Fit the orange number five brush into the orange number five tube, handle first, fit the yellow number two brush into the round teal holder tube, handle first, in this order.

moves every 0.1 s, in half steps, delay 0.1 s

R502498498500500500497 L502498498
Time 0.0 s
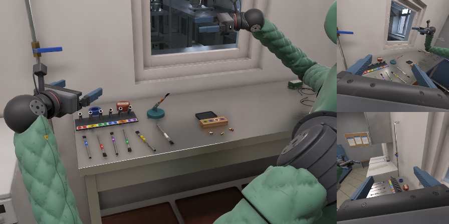C526 R526553555400507496495488599110e673619606 L437578457533507594594508467110e471668340

R498504498500502496500
R492512497499508492493
R484524494497516486500
R479534494498522480493
R477540494497524476500
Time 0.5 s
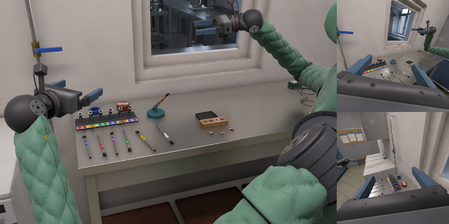C526 R523558555401516505503489599094e665620607 L437578457533507594594508467110e471668340

R476544496495526473493
R477544494493526473500
R477544494493528473494
R477546492491528471500
R477546494491528473493
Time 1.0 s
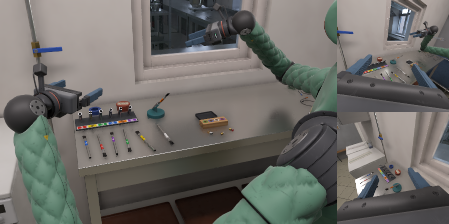C526 R517570554412540525524492597081e642618609 L437578457533507594594508467110e471668340

R479546492489526473500
R479544492489526475493
R479544490487526474500e422480494
R479546490487526474493e438464498
R481544490484526476500e448460499
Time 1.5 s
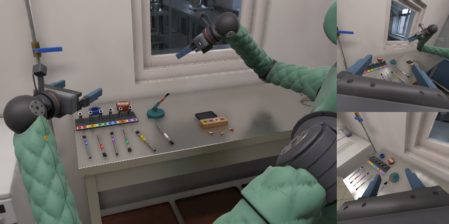C526 R510584551433563539546494588060e622614608 L437578456533507594594508467110e471668340

R481544492482526476493e450464497
R481544490482526476500e450462495
R481544490482526478493e456466495
R479546488480526480500e455472491
R479546488478526480493e459476492
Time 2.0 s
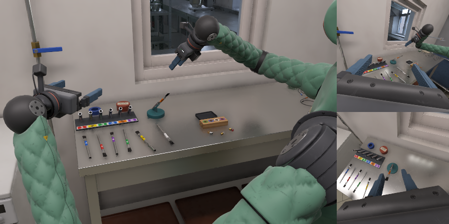C526 R504595549455579541563496577046e610604607 L437578456533507594594508467110e471668340

R479546488478526482500e465468492
R479550488478524482494e472466495
R479554490478524484500e478466496
R477558492475524485500e482466496
R478556496481518490500e488466497
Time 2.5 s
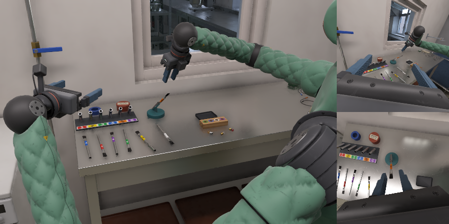C526 R498609546477592531579499562033e603594606 L437578456533507594594508467110e471668340

R486550503489510493500e500472502
R494528503494506497500e502480502
R500512502496502500500
hold
hold
